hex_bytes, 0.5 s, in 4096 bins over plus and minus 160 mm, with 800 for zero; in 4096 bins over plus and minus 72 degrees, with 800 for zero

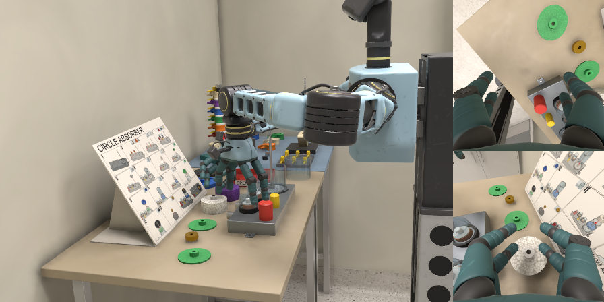R -66 411 1351, -46 54 -70, -84 -1 55, 34, tips 18 -25 131, 19 25 131, -19 25 131, -19 -25 131. L 16 356 1068, 0 100 1, -67 0 74, 105, tips 19 60 131, 19 -61 131, -19 -60 131, -19 60 131. Base. Camera 506, -1 23 97, 100 5 0

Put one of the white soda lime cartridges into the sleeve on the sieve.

7227F88A8800800800B2280080080080080080080080080080080080080080080080080080010A800800800800800800800800800800800800800800800
